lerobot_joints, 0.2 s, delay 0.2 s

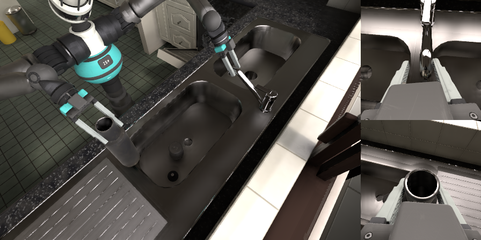R joints 143 69 -122 126 -106 58 -127, 469 -214 423, 79 14 -59, 18 -98 0, 55. L joints -45 127 35 91 91 -47 45, 550 353 303, 56 11 -82, 18 -98 -1, 46. Torso joints 222. Camera 824 -257 880, -41 37 -83, 74 67 -7
{"right_j1.pos": 142.8, "right_j2.pos": 69.5, "right_j3.pos": -121.6, "right_j4.pos": 126.4, "right_j5.pos": -105.9, "right_j6.pos": 57.8, "right_j7.pos": -126.8, "right_grip.pos": 69, "left_j1.pos": -44.8, "left_j2.pos": 127.1, "left_j3.pos": 34.8, "left_j4.pos": 90.9, "left_j5.pos": 91.5, "left_j6.pos": -47.5, "left_j7.pos": 44.5, "left_grip.pos": 58, "t1.pos": 222.5}

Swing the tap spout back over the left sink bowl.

{"right_j1.pos": 145.1, "right_j2.pos": 85.2, "right_j3.pos": -119.6, "right_j4.pos": 124.8, "right_j5.pos": -103.4, "right_j6.pos": 64.6, "right_j7.pos": -141.1, "right_grip.pos": 57, "left_j1.pos": -49.3, "left_j2.pos": 123.9, "left_j3.pos": 36.9, "left_j4.pos": 77.2, "left_j5.pos": 100.0, "left_j6.pos": -47.1, "left_j7.pos": 26.3, "left_grip.pos": 58, "t1.pos": 222.6}
